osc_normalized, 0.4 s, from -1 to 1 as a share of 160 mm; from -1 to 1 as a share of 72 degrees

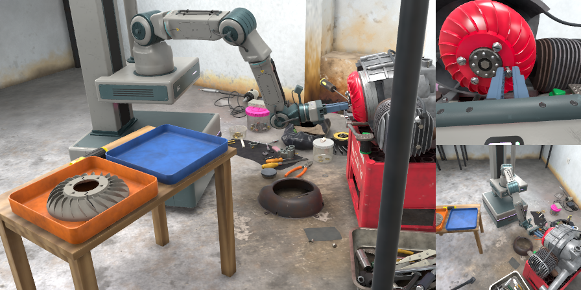R 759 -46 393, 98 13 17, 11 -99 12, 12. Base. Camera 747 -1588 952, -25 87 -42, 97 25 -6

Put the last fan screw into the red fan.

[-0.006, 0.003, -0.001, -0.683, -0.084, -0.116, 0.99, 0.000, 0.000, -0.001]
